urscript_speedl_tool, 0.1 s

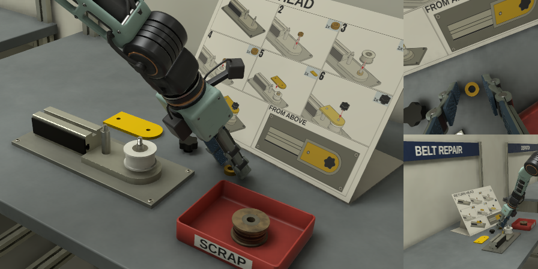R 70 478 760, 43 84 34, 62 0 -79, 42. Camera 504, 2 49 87, 100 -5 0

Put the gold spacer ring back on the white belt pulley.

speedl(in_tool([0.000, 0.000, 0.000, 0.00, 0.00, 0.00]), a=5)
rq_move(251)
